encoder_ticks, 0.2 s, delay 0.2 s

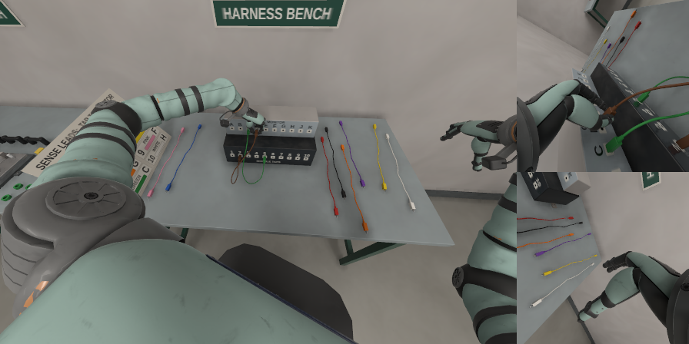R joints 45 24 5 105 69 -130 22, 550 -278 311, 21 -34 -92, 85 52 1, 81, tips 13 -10 103, 18 89 104, 3 90 105. L joints 53 65 -54 86 113 -58 -31, 539 278 166, 16 8 -98, -42 91 0, 2, tips 12 -29 104, 13 -48 105, 5 -38 53. Torso joints 359. Base. Head 26 53. Camera 75 33 630, 52 27 -81, 45 -90 -1
2557,2319,2101,3243,2833,566,2296,81,13,-10,103,18,89,104,3,90,105,2645,2792,1431,3030,3334,1392,1690,2,12,-29,104,13,-48,105,5,-38,53,359,0,0,2048,2349,2649

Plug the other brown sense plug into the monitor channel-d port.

2557,2319,2102,3243,2834,565,2296,81,13,-10,103,18,89,104,3,90,105,2641,2762,1434,2980,3335,1396,1654,0,14,-42,99,15,-35,100,5,-38,52,359,0,0,2048,2349,2649
